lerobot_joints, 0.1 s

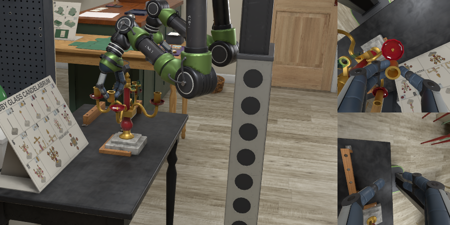R joints 21 -18 138 3 -103 154, 278 -326 1007, -39 -12 -91, -91 -6 40, 37, tips 0 -28 145, 12 27 146, -12 26 146. L joints -34 -12 127 -40 -106 -104, 370 103 982, 4 -7 -100, 57 82 -3, 16, tips 0 17 145, 12 -16 146, -12 -16 145. Torso joints 727. Base. Camera -165 1730 1491, 19 -93 -32, -98 -21 3
{"right_j1.pos": 20.5, "right_j2.pos": -18.0, "right_j3.pos": 138.2, "right_j4.pos": 2.8, "right_j5.pos": -103.4, "right_j6.pos": 154.1, "right_grip.pos": 29, "right_thumb_x.pos": 0.0, "right_thumb_y.pos": -27.7, "right_thumb_z.pos": 145.4, "right_index_x.pos": 11.5, "right_index_y.pos": 26.5, "right_index_z.pos": 146.4, "right_middle_x.pos": -11.5, "right_middle_y.pos": 26.2, "right_middle_z.pos": 146.2, "left_j1.pos": -33.8, "left_j2.pos": -11.5, "left_j3.pos": 127.0, "left_j4.pos": -39.9, "left_j5.pos": -106.1, "left_j6.pos": -103.7, "left_grip.pos": 13, "left_thumb_x.pos": 0.0, "left_thumb_y.pos": 17.4, "left_thumb_z.pos": 144.5, "left_index_x.pos": 11.5, "left_index_y.pos": -15.9, "left_index_z.pos": 145.9, "left_middle_x.pos": -11.5, "left_middle_y.pos": -16.3, "left_middle_z.pos": 145.4, "t1.pos": 727.0, "forward.pos": 0.0, "left.pos": 0.0, "turn_left.pos": 0.0}

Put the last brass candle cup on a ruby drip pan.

{"right_j1.pos": 20.5, "right_j2.pos": -18.1, "right_j3.pos": 138.2, "right_j4.pos": 2.8, "right_j5.pos": -103.4, "right_j6.pos": 154.1, "right_grip.pos": 29, "right_thumb_x.pos": 0.0, "right_thumb_y.pos": -27.7, "right_thumb_z.pos": 145.4, "right_index_x.pos": 11.5, "right_index_y.pos": 26.0, "right_index_z.pos": 146.3, "right_middle_x.pos": -11.5, "right_middle_y.pos": 26.3, "right_middle_z.pos": 146.1, "left_j1.pos": -35.4, "left_j2.pos": -10.7, "left_j3.pos": 126.1, "left_j4.pos": -40.0, "left_j5.pos": -105.6, "left_j6.pos": -109.5, "left_grip.pos": 1, "left_thumb_x.pos": 0.0, "left_thumb_y.pos": 4.4, "left_thumb_z.pos": 139.9, "left_index_x.pos": 11.5, "left_index_y.pos": -2.8, "left_index_z.pos": 141.0, "left_middle_x.pos": -11.5, "left_middle_y.pos": -4.1, "left_middle_z.pos": 140.6, "t1.pos": 727.0, "forward.pos": -0.2, "left.pos": 0.0, "turn_left.pos": 0.0}
